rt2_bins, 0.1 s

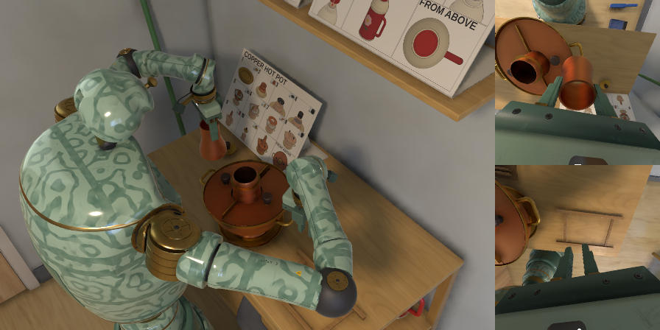R 403 -229 248, 1 0 -100, 34 -94 0, 19. L 382 180 316, 1 1 -100, 14 99 1, 56. Base. Camera -120 -834 1309, 36 60 -72, 81 -58 -7

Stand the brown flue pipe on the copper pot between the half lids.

0 128 128 128 128 128 128 212 130 111 134 128 128 128 150 128 128 128
